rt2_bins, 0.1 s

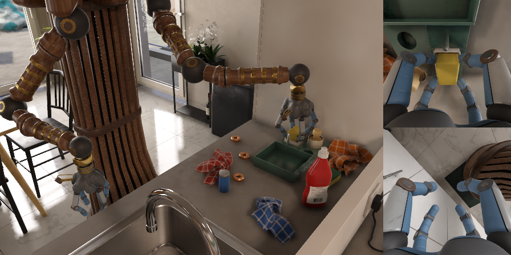R 278 -436 779, 0 0 -100, 0 100 0, 70, tips 0 -45 179, 45 0 179, 0 45 179, -45 0 179. L 826 262 975, 2 19 -98, -78 -61 -14, 70, tips 0 47 178, 44 0 178, 1 -43 178, -46 1 178. Base. Camera 1223 -991 1686, -54 69 -48, 80 60 -3

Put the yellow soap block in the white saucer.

0 128 128 128 128 128 128 164 128 128 128 128 128 128 128 128 128 128 128 128 128 127 126 128 128 128 182 128 128 128 128 128 128 128 128 128 128 128 128 128 128 128
